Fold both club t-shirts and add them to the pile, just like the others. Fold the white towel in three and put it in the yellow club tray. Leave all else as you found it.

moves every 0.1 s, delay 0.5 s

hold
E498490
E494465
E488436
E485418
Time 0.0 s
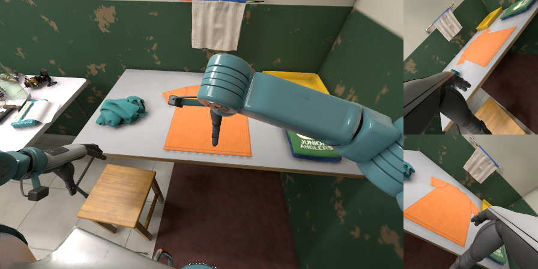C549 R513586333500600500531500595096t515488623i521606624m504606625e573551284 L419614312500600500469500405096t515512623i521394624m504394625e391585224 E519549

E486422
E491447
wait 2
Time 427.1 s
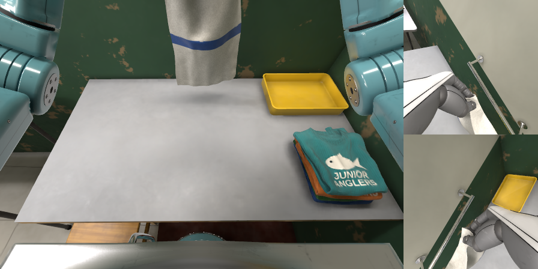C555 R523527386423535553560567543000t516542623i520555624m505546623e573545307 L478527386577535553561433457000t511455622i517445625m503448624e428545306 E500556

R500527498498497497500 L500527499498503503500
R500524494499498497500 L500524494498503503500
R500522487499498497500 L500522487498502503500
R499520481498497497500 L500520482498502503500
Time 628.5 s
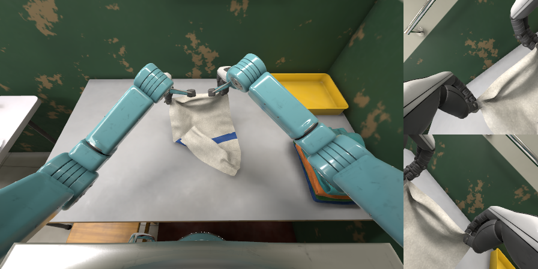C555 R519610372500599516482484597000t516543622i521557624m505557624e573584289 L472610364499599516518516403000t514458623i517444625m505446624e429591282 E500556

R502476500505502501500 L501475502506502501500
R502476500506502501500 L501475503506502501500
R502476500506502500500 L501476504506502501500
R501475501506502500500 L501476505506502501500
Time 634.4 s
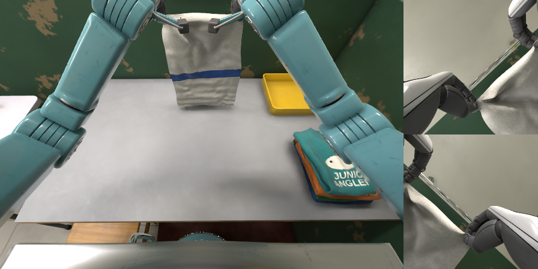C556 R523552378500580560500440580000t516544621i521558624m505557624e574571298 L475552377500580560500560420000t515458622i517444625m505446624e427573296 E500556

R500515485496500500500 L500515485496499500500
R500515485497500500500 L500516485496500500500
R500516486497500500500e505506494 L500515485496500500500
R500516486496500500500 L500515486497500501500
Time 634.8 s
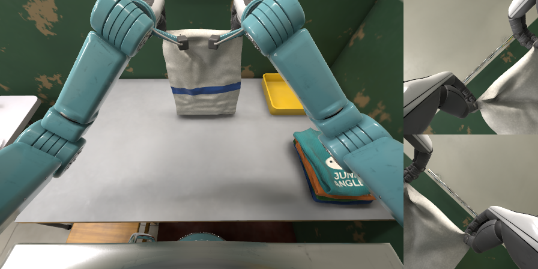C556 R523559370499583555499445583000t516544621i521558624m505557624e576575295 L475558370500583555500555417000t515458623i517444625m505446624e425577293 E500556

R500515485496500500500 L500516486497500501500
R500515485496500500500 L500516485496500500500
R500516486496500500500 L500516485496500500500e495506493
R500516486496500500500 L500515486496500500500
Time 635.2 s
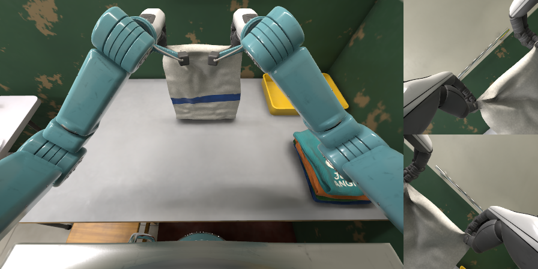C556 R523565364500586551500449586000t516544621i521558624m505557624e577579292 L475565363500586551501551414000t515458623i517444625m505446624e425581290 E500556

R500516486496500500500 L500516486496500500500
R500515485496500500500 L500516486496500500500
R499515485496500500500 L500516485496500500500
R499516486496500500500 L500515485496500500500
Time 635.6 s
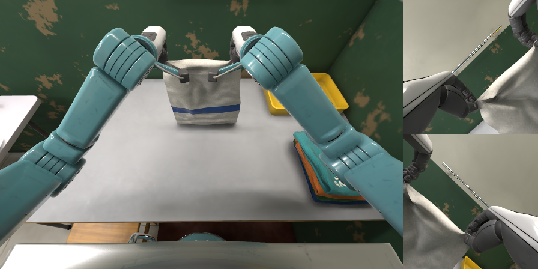C555 R523573356499589545500455589000t516544621i521558624m505557624e579583288 L475573356500589546500546411000t515458623i517444625m505446624e423586286 E500556

R500516486497500500500 L500515486496500500500
R500516485496500500500 L500515486496500500500
R500514486496500500500 L500515486497500500500
R500509492 L500509491498500500500
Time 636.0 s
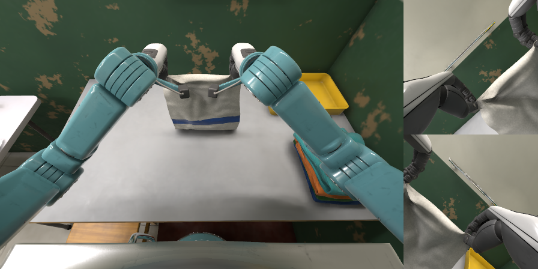C555 R523579351499591541500459591000t516544622i521558624m505557624e580586286 L475579351500591541500541409000t515458623i517444625m505446624e422588283 E500556

hold
hold
R500500500
hold
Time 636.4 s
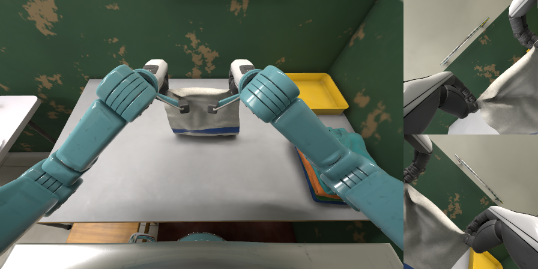C555 R523586344499593536500464593000t516544622i521558624m505557624e580590282 L475585344500593536500536407000t515458623i517444625m505446624e421592279 E500556

hold
hold
R500506494499500499500 L500507494498500500500
R501513488497500499500 L500514488497500500500
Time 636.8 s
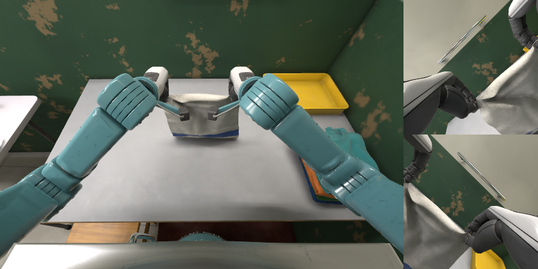C556 R523588342499594534500466594000t516544622i521558624m505557624e581591280 L475588342500594535500535406000t515458623i517444625m505446624e420593277 E500556

R501516485497500499500 L500516485497500500500
R500515485496500500500e505504491 L500515486496500500500
R500515485496500500500e505504492 L500515486496500500500
R500516485496500500500 L500516485496500500500
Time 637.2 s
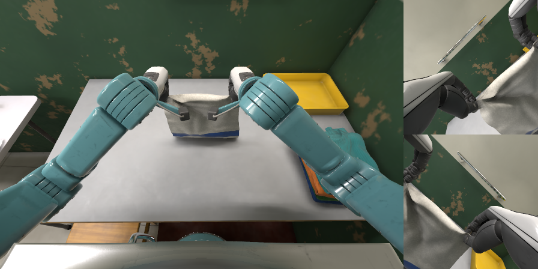C555 R523588342499594534500466594000t516544622i521558624m505557624e581591280 L475588342500594535500535406000t515458623i517444625m505446624e420593277 E500556

R500516485496500500500 L500516485496500500500
R500515485496500500500 L500515485496500500500
R500515485496500500500 L500515485496500500500
R500515485496500500500 L500515485496500500500e495503491
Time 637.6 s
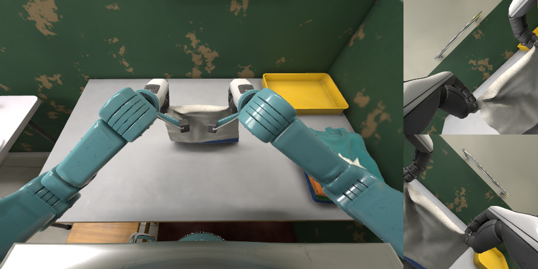C555 R523594336500595530499470595000t516544622i521558624m505557624e582593277 L475594336500595530500530405000t515458623i517444625m505446624e419596273 E500556

R500515486496500500500 L500516485496500500500
R500516486495500500500 L500515485496500500500
R501516486495500500500 L500516485495500500500
R501516485496500500500 L500516486496500500500
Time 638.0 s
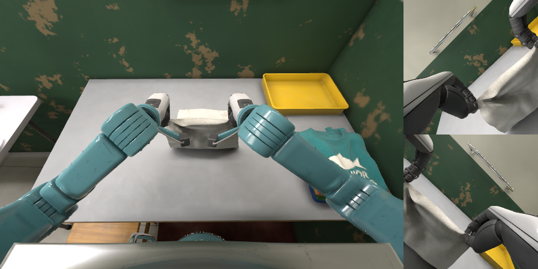C555 R523601329500597525499475597000t516544622i521558624m505557624e584596272 L475601329500597524500524403000t515458623i517444625m505446624e418598268 E500556

R500516485496500500500 L500516486496500500500
R499516485496500500500 L500516485496500500500
R500517487497500500500 L500517487496500500500
R500517491497500500500 L500517490496500500500
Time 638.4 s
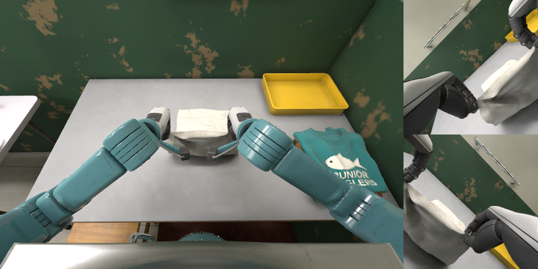C556 R523607323500598519499481598000t516544622i521557624m505557624e584598267 L475607323500598519500519402000t515458623i517444625m505446624e417600263 E500556

R500517501496500500500e503499499 L500517500496500500500
R500517510495500500500 L500517510496500500500
R501515516496500500500 L500516517496500500500
R500514517496500500500 L500514518496500500500
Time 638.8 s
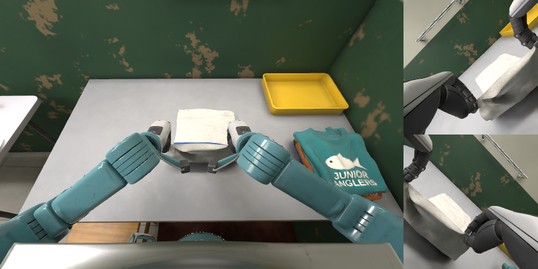C555 R523614316500599513499487599000t516543622i521557624m505557624e586601262 L475614316500599513500513401000t515458623i517444625m505446624e415602258 E500556

R500513518497500500500 L500513518497500500500
R500513518497500500500 L500512518497500500500
R500512517497500500500 L499512517497500500500e501497510
R500511515497500500500 L499512515498500500500
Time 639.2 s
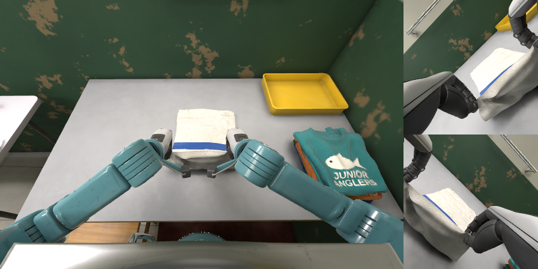C555 R523622316500600507499493600000t516543622i521557624m505557624e587601261 L475622316500600507500507400000t515458623i517444625m505446624e415603255 E500556

R500511513498500500500 L500511512498500500500
R500511511498500500500 L500510511498500500500
R500509509498500501500 L500509509498500500500
R500508507 L500509507498500499500
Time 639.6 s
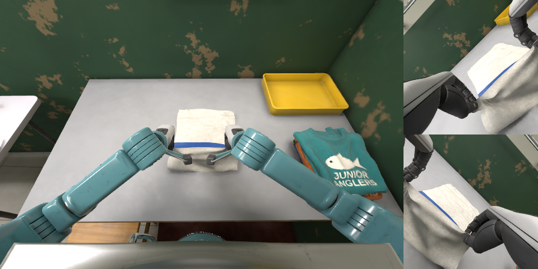C555 R523628323501600502500498600000t516543622i521557624m505557624e585600263 L475628323500600501500501400000t515458623i517444625m505446624e417602259 E500556

R501507505499500500500 L500507505
R501505504 L500505504499500500500
R500504503 L500504503
R500503502
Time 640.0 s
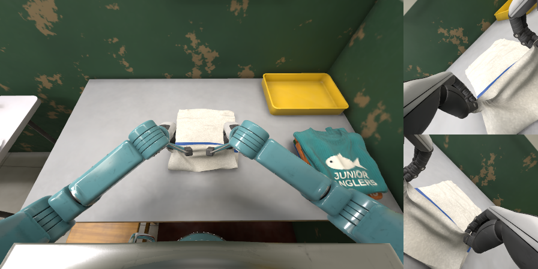C555 R523633329501600498500502600000t516543622i521557624m505557624e583600266 L475633329500600497500497400000t515458623i517444625m505446624e418601262 E500556

L500501500
R500500500
hold
hold
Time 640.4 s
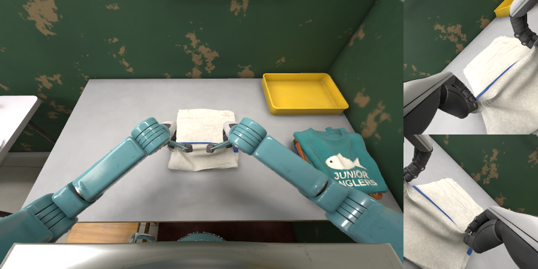C555 R523636331501600496499504600000t516543622i521557624m505557624e582600267 L475636331500600495500495400000t515458623i517444625m505446624e419601263 E500556

R500500500499500500500
hold
hold
hold
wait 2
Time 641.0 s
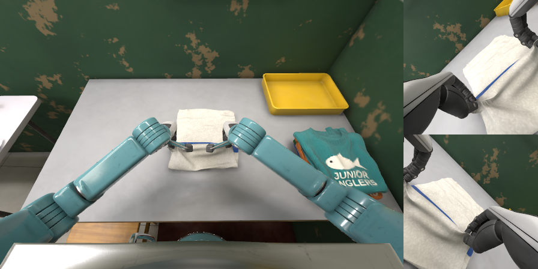C555 R523636332500600496500504600000t516543622i521557624m505557624e582600267 L475636331500600495500495400000t515458623i517444625m505446624e419601263 E500556

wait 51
R502502501 L502502502
R504504503500501500500 L504504504500501500500
R505505503 L505504505
R504504503 L505504505
R504504503 L505504504
R505505503500501500500 L504505504500501500500
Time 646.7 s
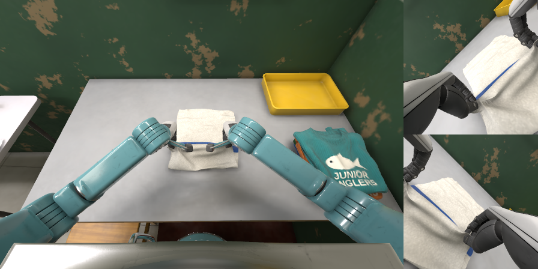C555 R523636332500600495499505600000t516543622i521557624m505557624e582600267 L475637331500600495500495400000t515458623i517444625m505446624e419601263 E500556

R505505503 L505505504
R504504503t502518492 L505504504i503518493
R502502502t501511496i499491497m500497499 L503502503t502487494i503513495m500501499
Rt500496501i499501500m500504501 L500501501t500502500i502500499m500494501
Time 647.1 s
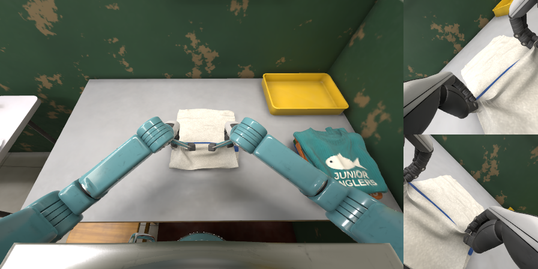C555 R525638333500600495500505600000t516543622i521557624m505557624e583599267 L477638333500600495500495400000t515458623i517444625m505446624e421601264 E500556

Rt499486502i500507501m500508501 Lt498513501i500491500m500489501
Rt499484502i500509501m500508501 Lt498515501i501489500m500489501
Rt499486502 Lt499513502i501490501
Rt500494501i500503500 Lt500505501i500496501m500497501
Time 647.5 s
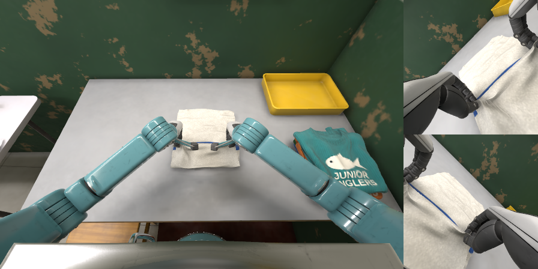C555 R527640334500600495501505600000t516543622i521557624m505557624e584599266 L479640335500600495499495400000t516458623i520444625m505446624e423601265 E500556

hold
Li500501500m500501500
hold
hold
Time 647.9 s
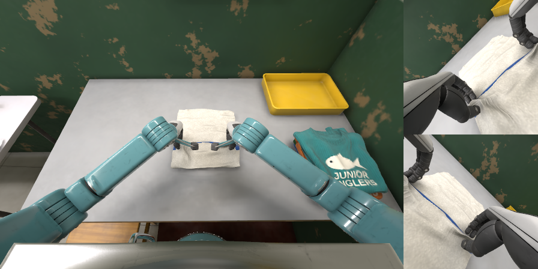C555 R527640334500600495501505600019t515531624i521564625m504565625e584599266 L479640335500600495499495400019t515470624i521436625m504435625e423601265 E500556

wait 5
R500500501 L500500501i500499500m500499500
R500501504 L501501504
R501502508i500501500m500501500 L501502508501500500500t500501500
R501503510501500501500 L501502510502500500500
R500502510502500501500t500499500 L500501511i500499500m500499500
R501501510 L501500510501500500500
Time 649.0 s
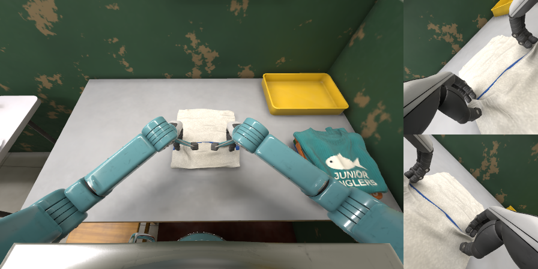C555 R527640334500600495501505600024t515527624i521566625m504566625e584599266 L479640335500600495499495400023t515472624i521435625m504434625e423601265 E500556

R501500511502500500500i500501500m500501500 L501500510502500500500t500501500
R501500511 L500500510
R500500510t500499500 L500500510i500499500
R500500510501500500500e499496507 L500500511502500500500
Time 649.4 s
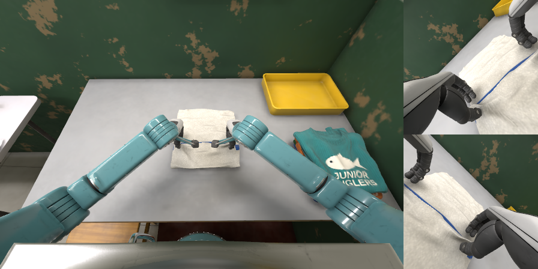C556 R527641338500600496501504600025t515527624i521567625m504567625e583599267 L479641339500600496499496400025t515473624i521434625m504433625e424601267 E500556

R500499509502500500500 L500500510
R501499506
R500500502 L500500502
hold
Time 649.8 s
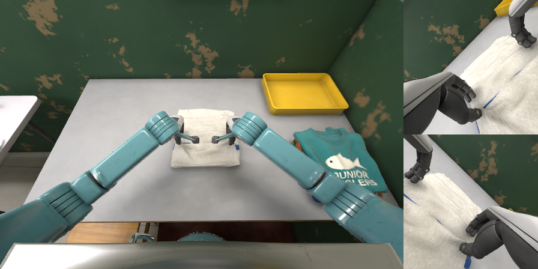C555 R527641342500600498501502600026t515526624i521567625m504568625e582598269 L479641343500600498499498400026t515474624i521433625m504433625e426600269 E500556

hold
R500497503t500499500i500501500m500501500 L501496503t500501500i500499500m500499500
R500494506500501500500t500497500i500503500m500503500 L501493507500501500500t500503500i500498500m500497500
R501489511 L501489512i500497500
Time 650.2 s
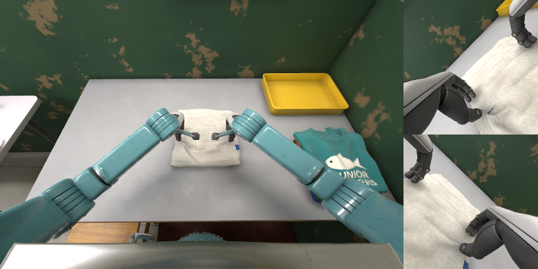C555 R528641346500600499501501600027t515526624i521568625m504568625e581597271 L479641346500600500499500400027t515474624i521432625m504433625e427599271 E500556

R501487515500501499500 L502487516500501499500i500498500
R502487517500501499500t500497500i500503500m500503500 L502487519t500503500i500497500m500497500
R502489518501501500500 L502490519500501500500i500498500
R502493519t500497500i500503500m500503500 L502493520501501500500t500504500i500497500m500496500
R501497520500501500500 L502496520t500502500m500498500e505489514
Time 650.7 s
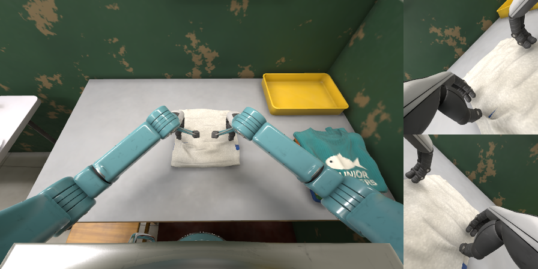C555 R528640347500600499502501600029t515525624i521569625m504569625e581597272 L480640348500600500498500400028t515475624i521431625m504432625e427598272 E500556

R501499520t500498500i500502500m500502500 L501499520500501500500t500502500i500498500m500498500
R502500521t500498500 L501500521t500502500
R502500522 L502500521
R502501522i500501500m500501500 L502500522i500499500m500499500
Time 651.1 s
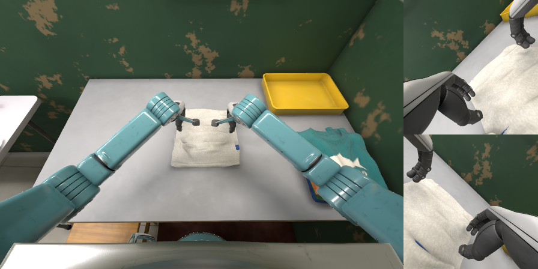C556 R528635354500600500503500600036t515522624i521572625m504572625e579594277 L480635355500600500497500400035t515478624i521428625m504428625e430595277 E500556

R502502522 L502501522
R503501522501501500500 L502502521
R501501518 L501502516
R501501512 L501501511
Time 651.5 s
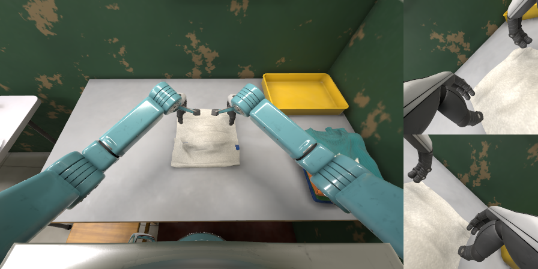C555 R529634363500600499504501600040t515520624i521574625m504575625e575591282 L481634364500600500495500400040t515480624i521426625m504426625e433590283 E500556

R500500506
hold
L500500500
hold
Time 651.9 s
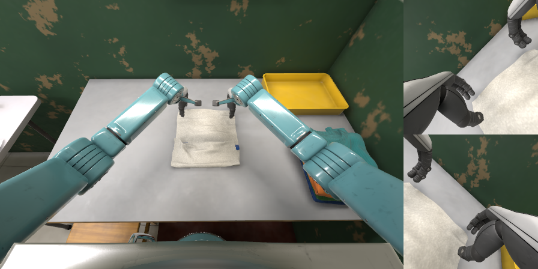C556 R530635372500600500505500600042t515519624i521575625m504575625e570587287 L482634374500600500495500400042t514482624i521425625m504425625e439585289 E500556

R501501500
R500504501 L500504501
R500507501 L500507502
R500509501 L500509503
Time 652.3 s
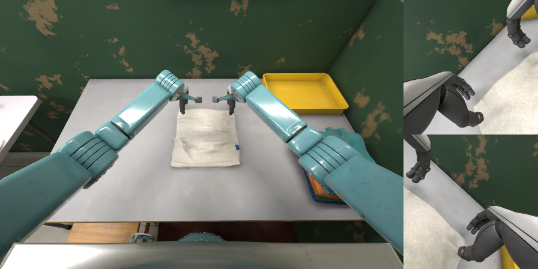C555 R530635376500600500505500600042t515519624i521575625m504576625e568585289 L482635377500600500496500400042t514482624i521425625m504425625e441583291 E500556

R500509501 L500508503
R499509501 L499508502
R499508501 L499509502
R500508501 L500509502
R501508501 L500508502
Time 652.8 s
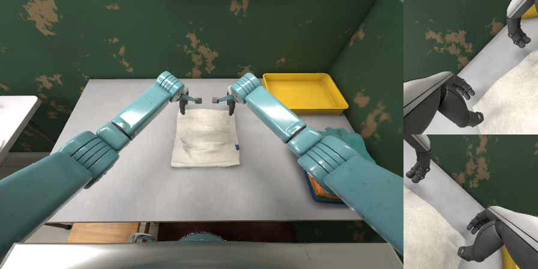C555 R530636376500600500505500600042t515519624i521575625m504576625e568585289 L482636377500600500495500400042t514482624i521425625m504425625e442583291 E500556

R500505501 L500505501
hold
hold
R500500500 L500500500
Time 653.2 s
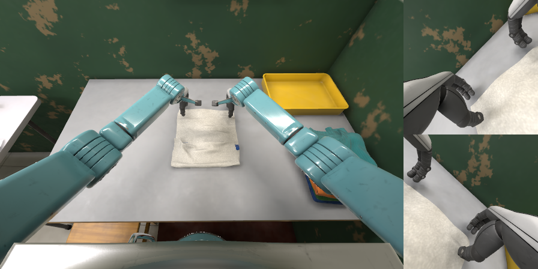C555 R530640376500600500505500600042t515519624i521575625m504576625e566585289 L482640378500600500495500400042t514482624i521425625m504425625e444583291 E500556

hold
R500502500 L500502500
R500503500 L500503500
R500504500 L500503500
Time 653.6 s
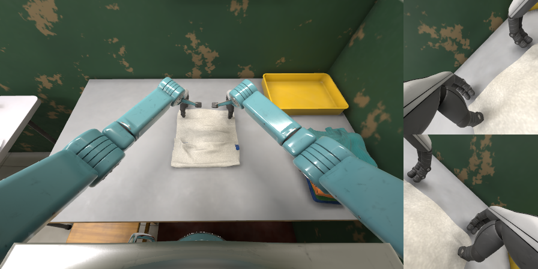C555 R530642377500600500505500600042t515519624i521575625m504576625e565585289 L482642379500600500495500400042t514482624i521425625m504425625e445582291 E500556

R500504500 L500503500
R500504500 L500503500
R500505500 L500503500
R500505499 L500503500
Rt501500500 L500504500t501500500
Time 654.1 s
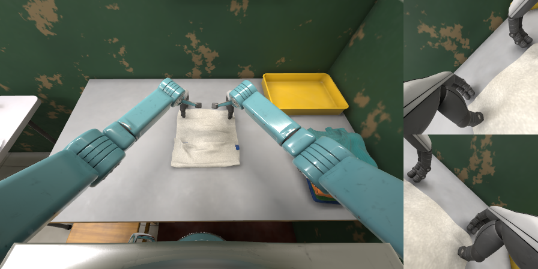C555 R530643377500600500505500600042t515519624i521575625m504576625e565585289 L482643379500600500495500400042t514482624i521425625m504425625e445582291 E500556

Rt502499500
Rt502501500i500498500m500498500
R501505500t502503500 Lt501495500i500503500m500502500
Rt502508499i500495499m500497499 L500505500t502490499i499506499m500503499
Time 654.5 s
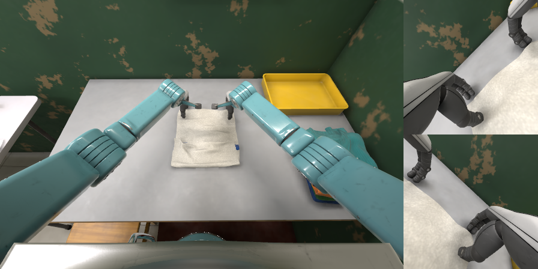C555 R530644377500600500505500600042t514518624i521575625m504576625e564585290 L482644379500600500495500400042t514482624i521425625m504425625e446582292 E500556

Rt502514498i500493499m500496499 Lt502487498i499508499m500504499
R501505500500500500500t502513498i500493499m500496499 L499504500t502486497i500508498m500505499
Rt502517496i499490498m500494498 Lt501488498i500507499m500505500
Rt501513497i499491498m500494499 Lt500494499
Rm500495499 L499504499t500496500i500504500m500504500
R501504499t500502500i500497500m500497500 Lt500499500
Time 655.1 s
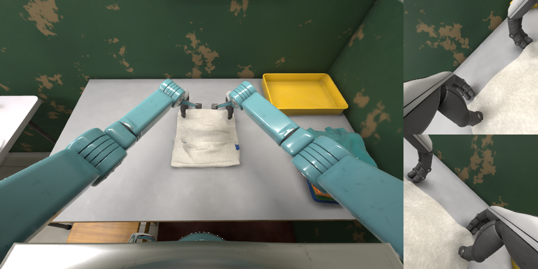C555 R530644377500600500505500600036t514522624i521572625m504573625e564585290 L482644379500600500495500400035t514478624i521429625m504427625e446582292 E500556

Rt499496502i501501501m500498501 Lt500502501i500500501
R501504499499500500500t499493503i501503502 L499505499
R501505499t499493503 Lt499504502i500498501m500501501
Rm500500501 Lt499504502
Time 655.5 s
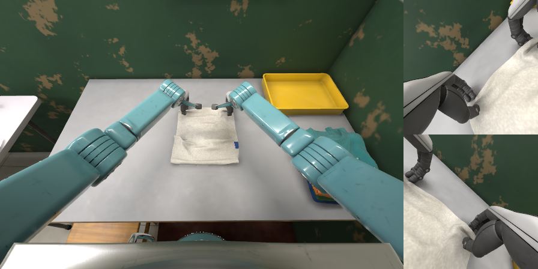C555 R530645377500600500505500600010t516540620i520561623m504567623e564585289 L482644379500600501495501400016t516465622i521436624m504432624e446582292 E500556

Rt500494502i500503501 Lt500504502
Ri500503501m500500501
Rt500493502i500504501m500501501 Lt500505501
Rt499491502i500505501m500503501 Lt499507501i500498500m500499500
